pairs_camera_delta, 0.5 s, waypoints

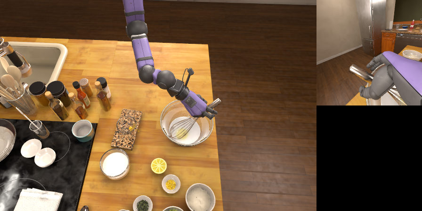R 220 11 950, 66 20 73, 41 72 -56, 55, tips 15 13 122, 24 82 123, 6 83 123, -9 31 76, -18 32 67. Camera 933, -1 -55 -84

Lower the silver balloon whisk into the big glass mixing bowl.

position x=-7 y=-31 z=-48 grip=+1 thumb thumb_x=+0 thumb_y=+0 thumb_z=+0 index index_x=+0 index_y=+0 index_z=+0 middle middle_x=+0 middle_y=+0 middle_z=+0 ring ring_x=+0 ring_y=+0 ring_z=+1 little little_x=+0 little_y=+1 little_z=+4
